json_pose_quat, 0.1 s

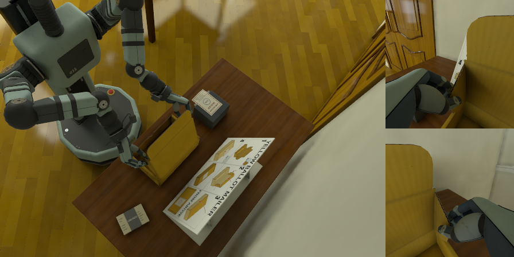R 608 -116 162, 66 40 -64, 54 -84 3, 3, tips 14 34 104, 18 52 107, 3 47 107, -10 42 101. L 610 103 162, 66 -40 -64, -54 -84 -3, 3, tips 15 -34 104, 19 -52 107, 4 -47 105, -10 -42 101. Base. Camera 886 -282 1184, -21 34 -92, 76 65 7
{"right": {"position": [0.608, -0.116, 0.162], "rotation": [0.106, -0.867, -0.259, -0.411], "gripper": 0.003, "thumb": [0.014, 0.034, 0.104], "index": [0.018, 0.052, 0.107], "middle": [0.003, 0.047, 0.107], "ring": [-0.010, 0.042, 0.101]}, "left": {"position": [0.610, 0.103, 0.162], "rotation": [0.107, 0.867, -0.262, 0.410], "gripper": 0.003, "thumb": [0.015, -0.034, 0.104], "index": [0.019, -0.052, 0.107], "middle": [0.004, -0.047, 0.105], "ring": [-0.010, -0.042, 0.101]}, "base": [0.000, 0.000, 0.000]}

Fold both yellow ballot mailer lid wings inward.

{"right": {"position": [0.595, -0.111, 0.142], "rotation": [0.114, -0.864, -0.265, -0.414], "gripper": 0.000, "thumb": [0.013, 0.043, 0.101], "index": [0.017, 0.039, 0.103], "middle": [0.003, 0.040, 0.104]}, "left": {"position": [0.598, 0.097, 0.142], "rotation": [0.115, 0.861, -0.267, 0.417], "gripper": 0.000, "thumb": [0.014, -0.042, 0.101], "index": [0.018, -0.039, 0.103], "middle": [0.003, -0.043, 0.104]}}
